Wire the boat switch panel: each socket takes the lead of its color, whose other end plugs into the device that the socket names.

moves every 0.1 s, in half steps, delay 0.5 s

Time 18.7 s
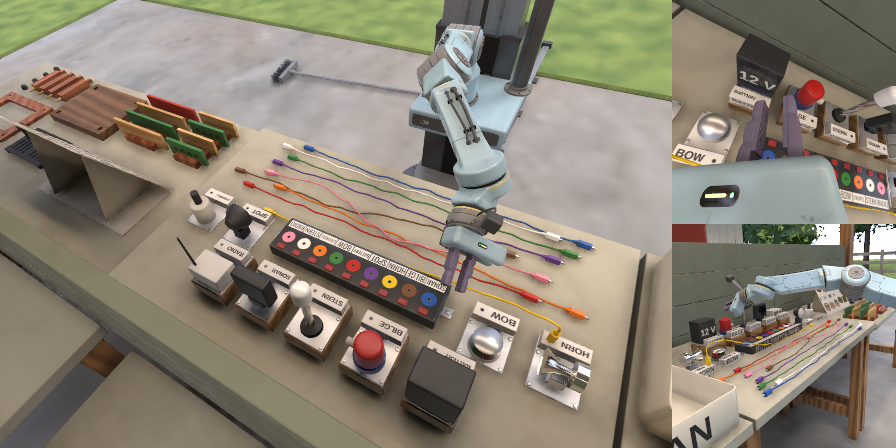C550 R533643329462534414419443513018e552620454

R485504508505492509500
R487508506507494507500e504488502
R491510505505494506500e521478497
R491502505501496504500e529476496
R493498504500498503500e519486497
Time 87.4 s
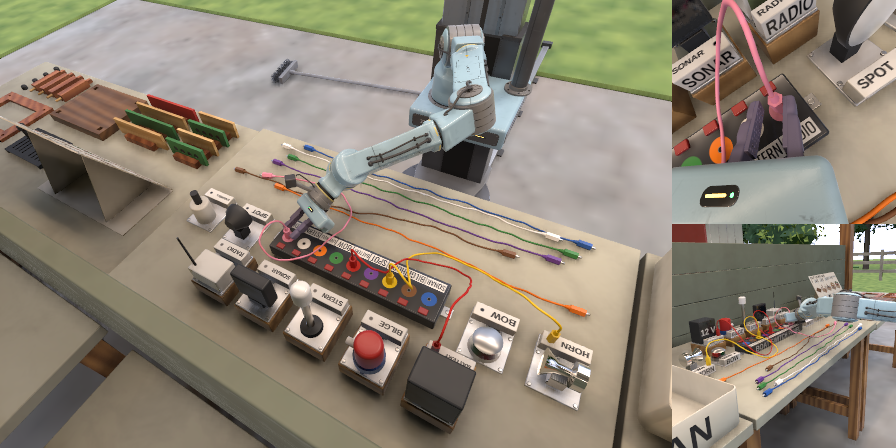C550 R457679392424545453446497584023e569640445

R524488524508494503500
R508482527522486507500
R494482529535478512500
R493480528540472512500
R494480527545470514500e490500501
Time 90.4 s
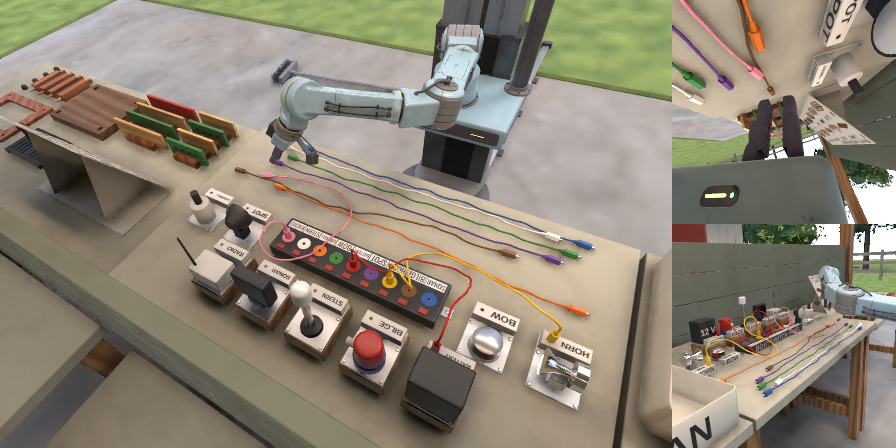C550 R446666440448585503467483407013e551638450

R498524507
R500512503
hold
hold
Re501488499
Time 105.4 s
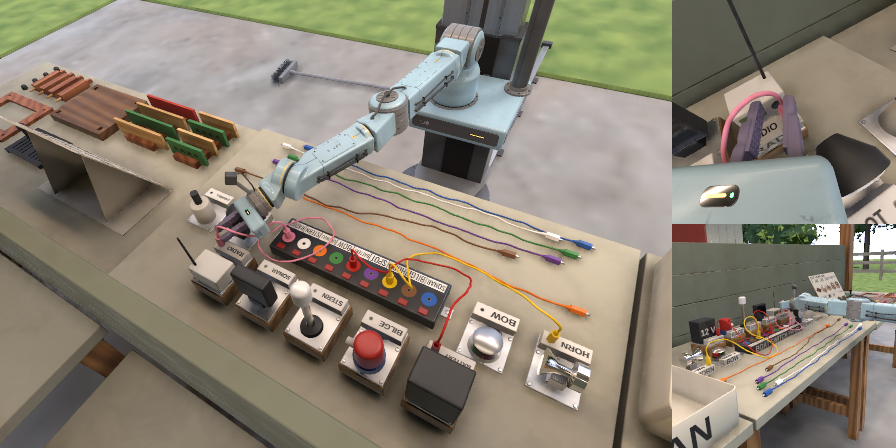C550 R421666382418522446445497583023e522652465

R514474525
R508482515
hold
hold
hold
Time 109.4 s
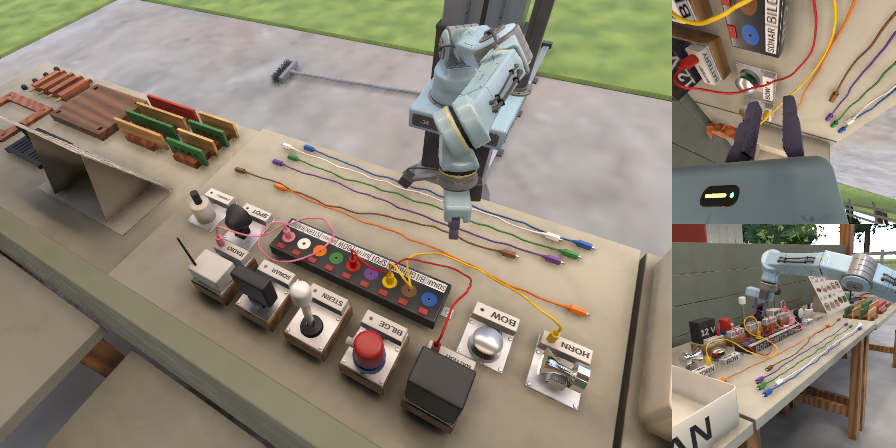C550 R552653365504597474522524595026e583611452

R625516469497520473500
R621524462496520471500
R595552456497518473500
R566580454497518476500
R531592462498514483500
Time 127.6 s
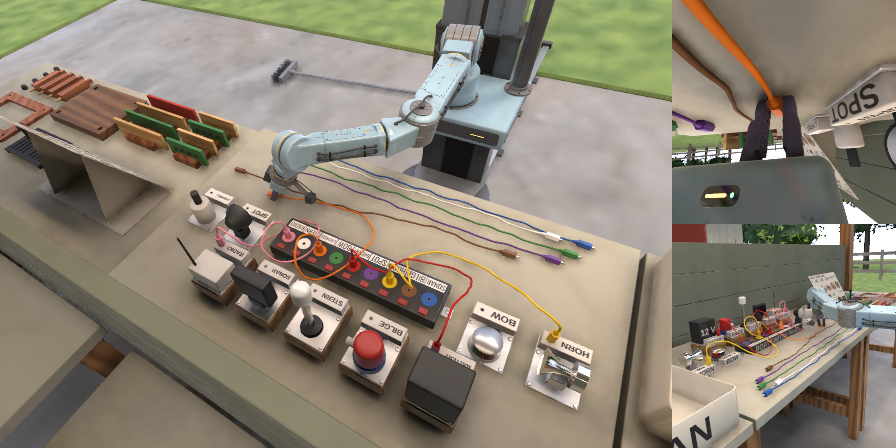C550 R442692432456589515473503404015e539653454

R503450495461534489500
R500450494461534489500
R497450497462532488500
R496450498462532488500
R492452500462534488500
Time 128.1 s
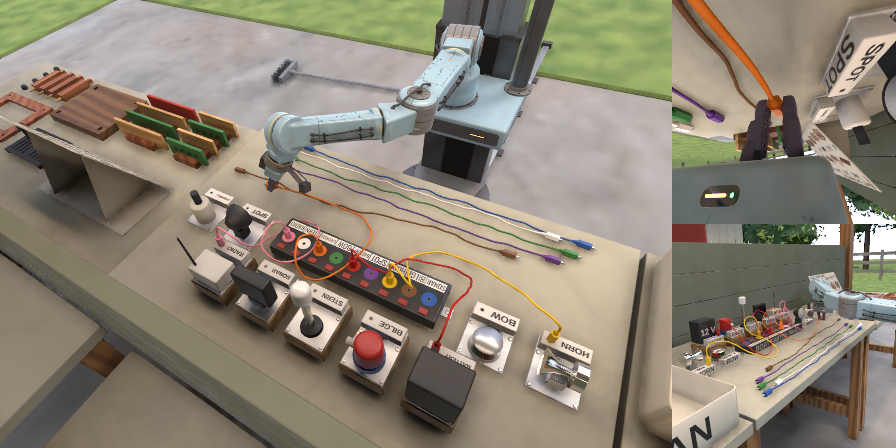C550 R442681432462592506460490409015e538644455

R481456503461534489500e482468519
R470464508461534489500e476472524
R461476510464532489500e469480528
R455484513462534491500
R452494513461534489500
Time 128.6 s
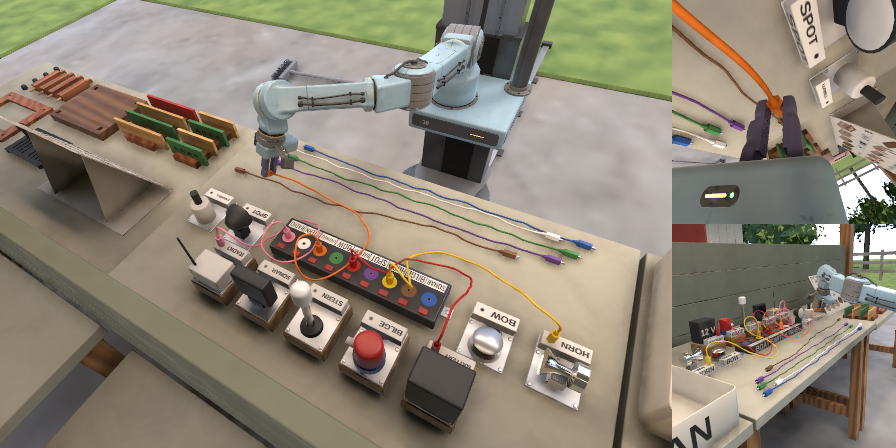C550 R441667430470594481430465438015e535627460

R454500514461534489500
R451504514462532491500
R452504513462532491500
R450504513461534489500
R448506511462534488500
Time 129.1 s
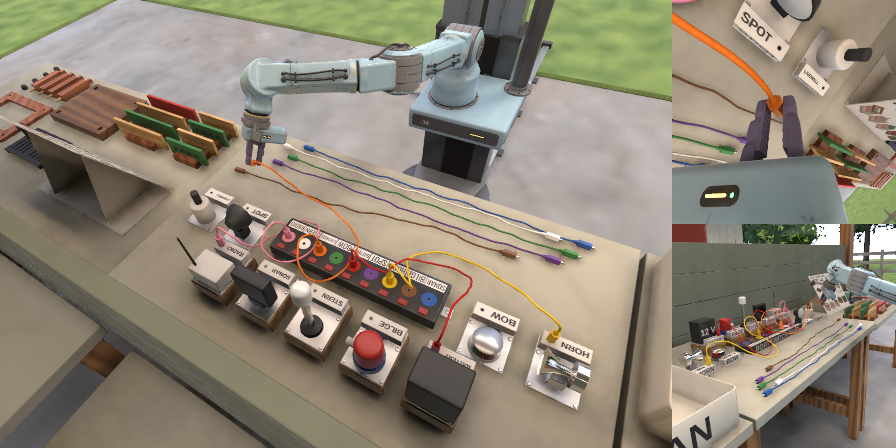C550 R432661433470587460413458474015e528623466

R449506508464534489500
R449508508462534491500
R450508504461532489500
R447510504461534489500
R448514498462534491500
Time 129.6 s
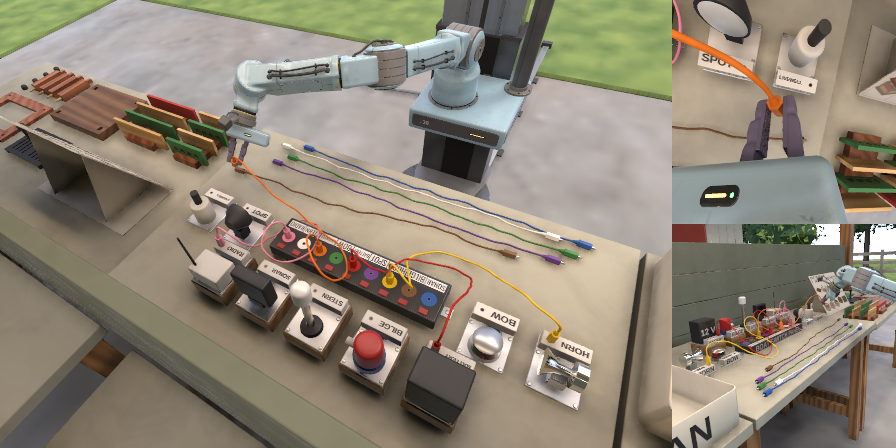C550 R419662436462572442408465517015e520623472

R449522494465530491500
R456538493479518495500
R466546492
R478544493
R489532497
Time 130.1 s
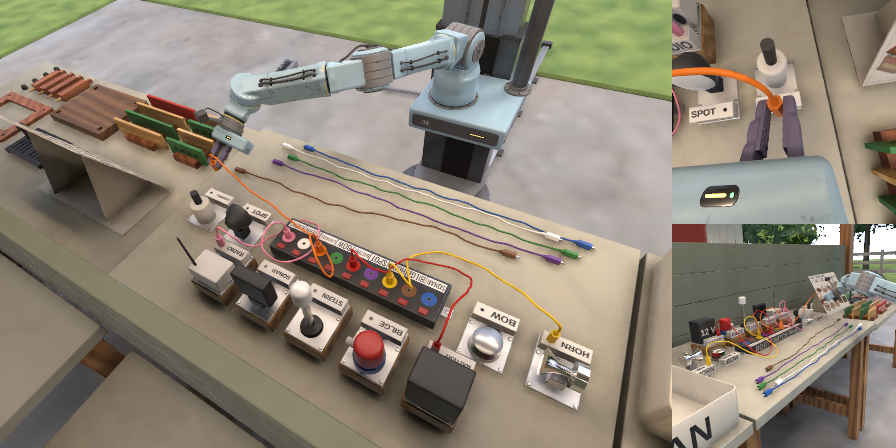C550 R405664437449555434417488555015e512628478

R497516497
hold
hold
hold
hold
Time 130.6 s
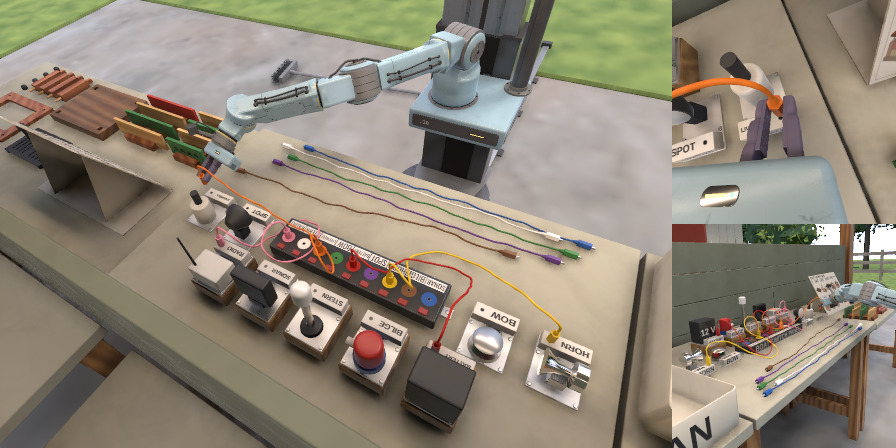C550 R396675435443548433424498564015e505639484

R507512496499502501500
R513522494496502501500
R510520494497500503500
R503514500
R501512501
R501514499
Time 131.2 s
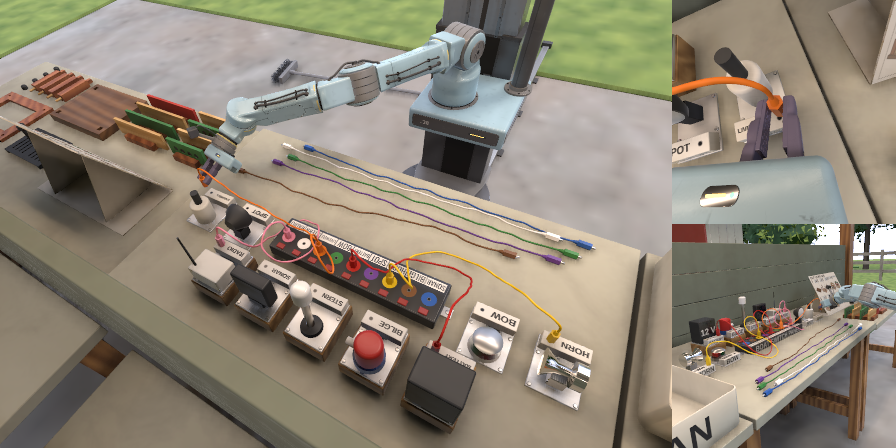C550 R396677435442548433424498565015e505641483

R500516500
R499520499
R500518500
hold
hold
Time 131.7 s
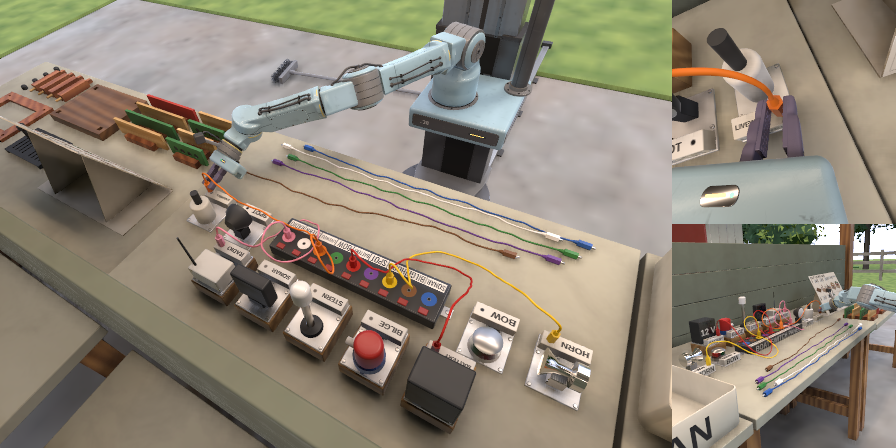C550 R397680434442546433424498565015e506642481

R500520500
R500524500
R500528500
R499526499503500497500
hold
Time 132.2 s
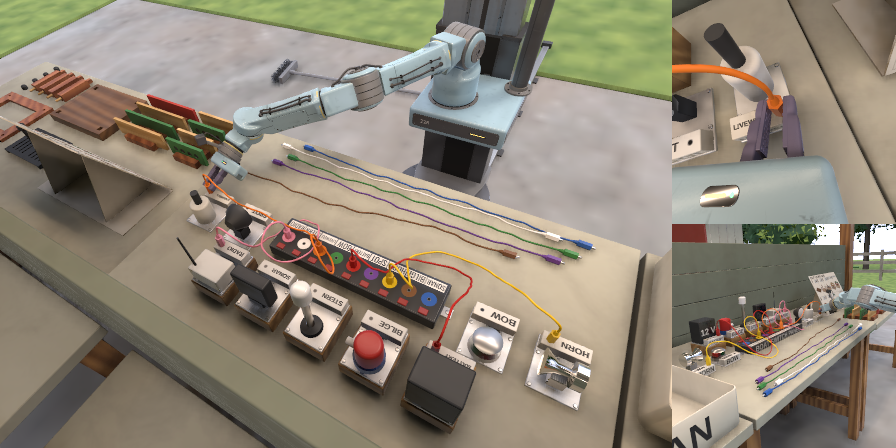C550 R398681434442545432424498565014e506643481

hold
R500520500
R500514500
R500506500
R500500500
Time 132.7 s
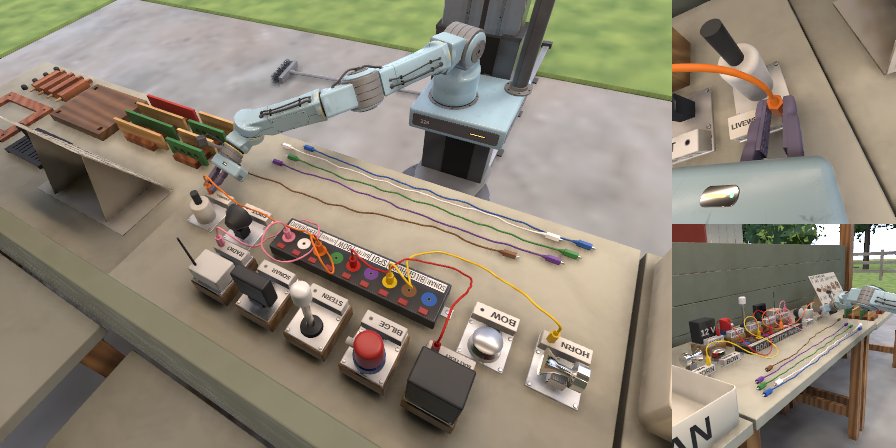C550 R398682434441544432424499565014e506644482

R500498500
hold
hold
hold
R500498500500500500510
R500498500500500500508
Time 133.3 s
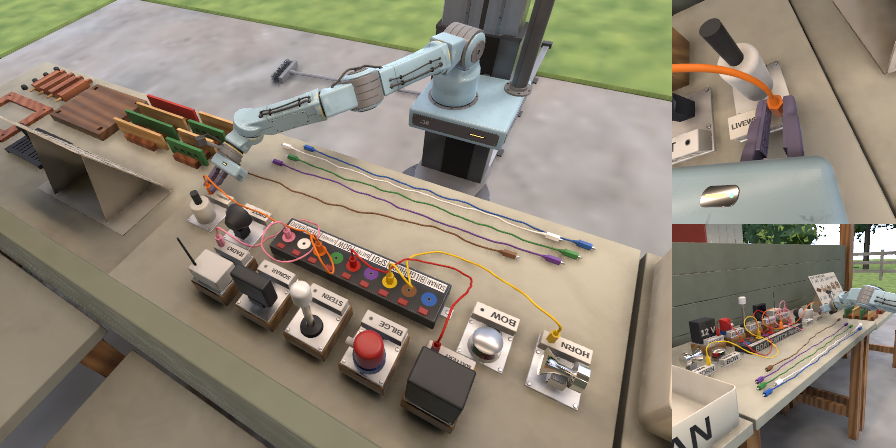C550 R398682434442546433424499565014e506643481

hold
hold
R501500501
R501502504
R501502507
R510498518e512490487
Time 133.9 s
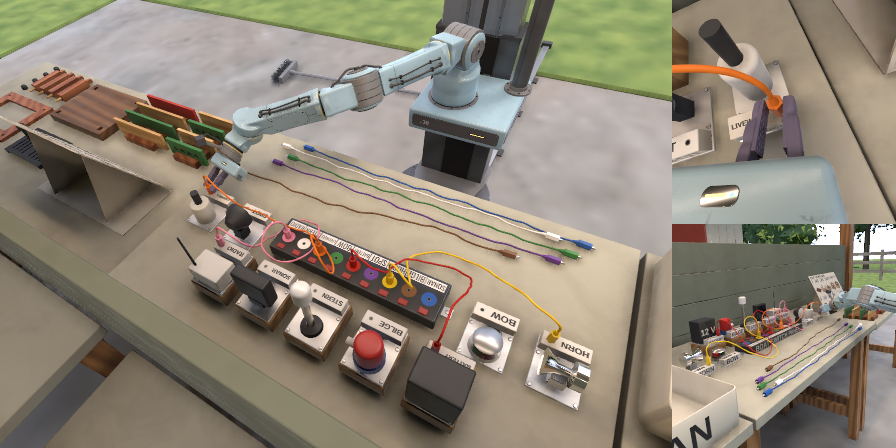C550 R397682434442546433424498565025e506643482

R521490530501500499500e521474479
R512470535510500491500e510464496
R496452541521500481500
R494436553531500472500
R505426563537500467500
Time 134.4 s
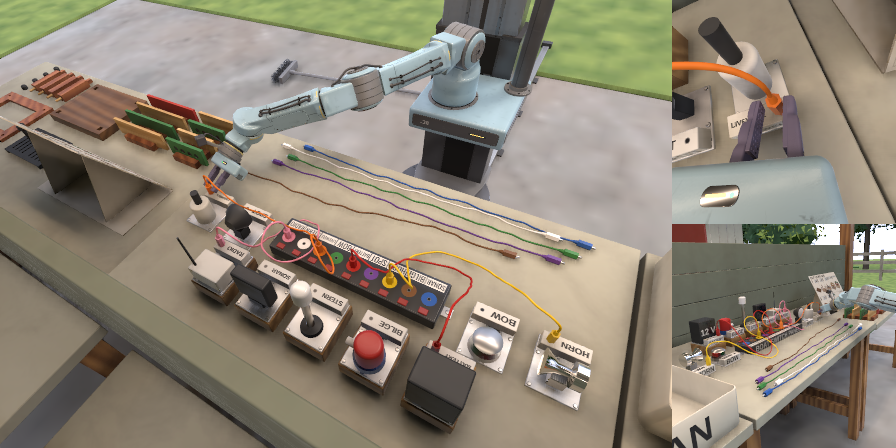C550 R398682436442546433424498565023e507642480

R531424568540500464500
R559432557540502464500
R580454515535510464500
R588484473525518465500
R596504439515522468500
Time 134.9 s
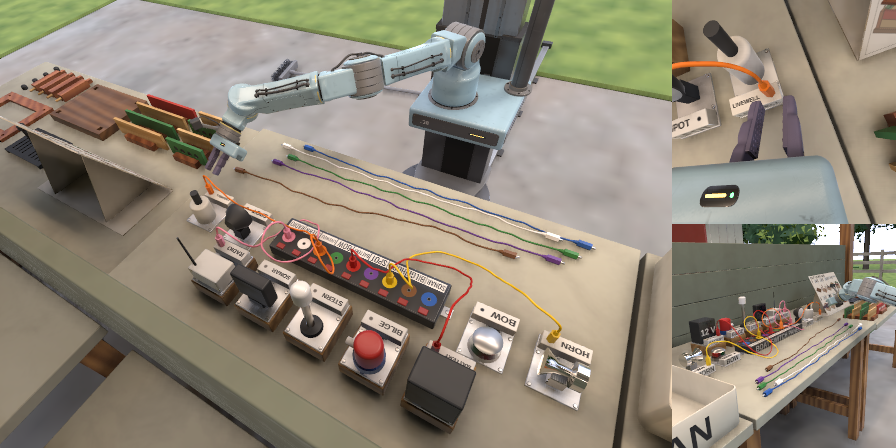C550 R399673445449562440423499564023e506633484

R603508430506524473500
R612508433504524478500e588482424
R618508443504524480500
R619508448504524480500
R621508449504524480500
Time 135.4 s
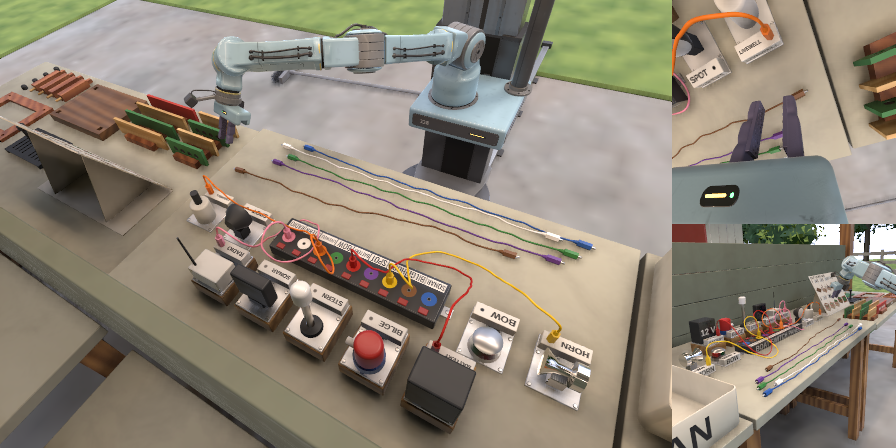C550 R415658454470590468428501570023e509619485

R621506449504522480500
R618506449504522480500
R616506450504522480500e582484472
R619508450504522480500e582488475
R616506450502522482500e578486482
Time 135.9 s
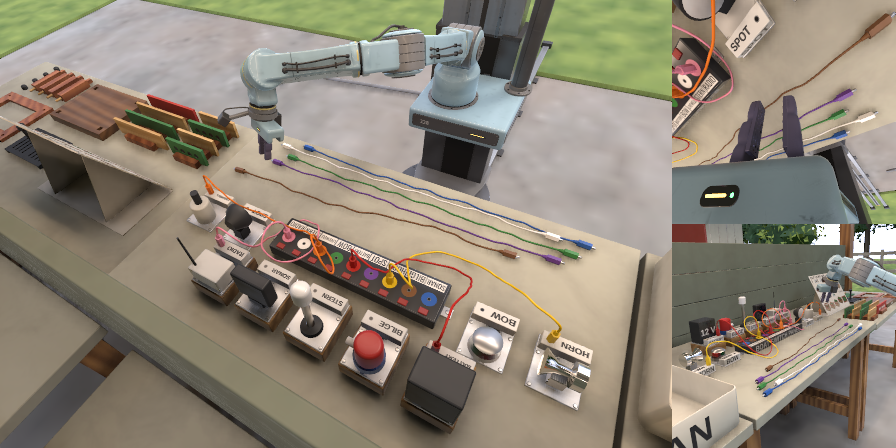C550 R448660437484596479450511586023e538612465

R618506449504522480500e574486487
R621508449504522480500
R619508450504524480500
R619506450503524479500
R618506449504522480500
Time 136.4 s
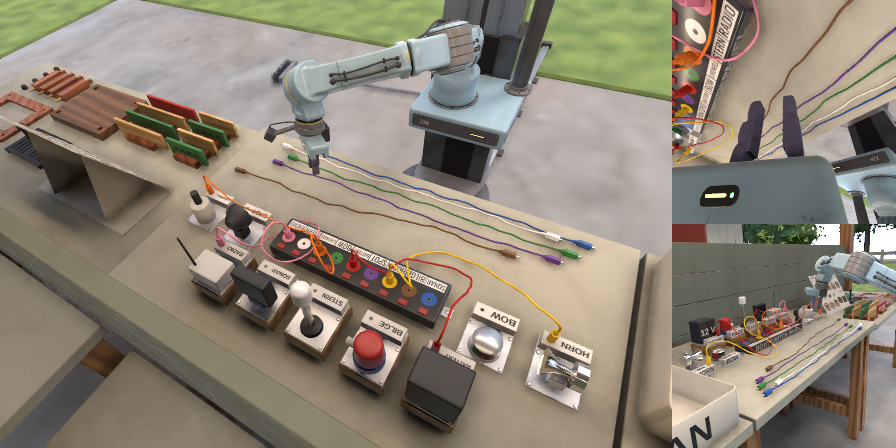C550 R477661425495599484469514594023e556608458

R618506449502522482500e559492501
R619506448502522482500e559496501
R618508449504522480500e551496503
R618508449504524480500e547496504
R618510449504524480500e545500503
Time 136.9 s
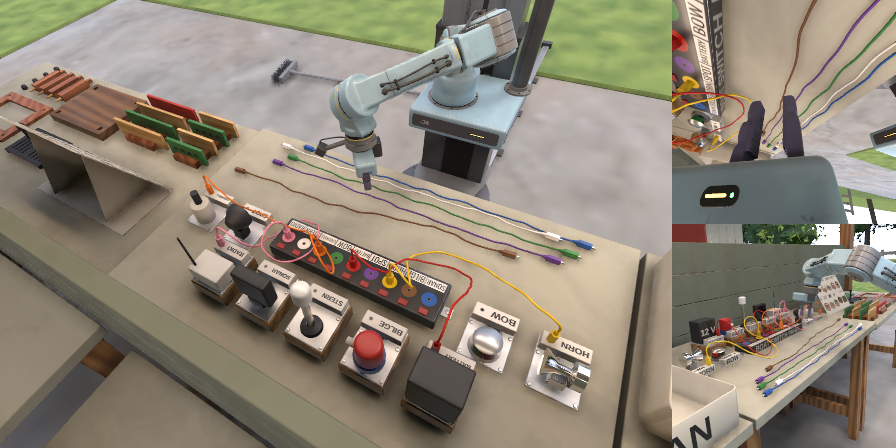C550 R509663412510599486493514599023e575603456

R619512447504522480500
R619516448504522480500
R616520450502524482500
R612526451502524482500
R606532454502520482500e537526494
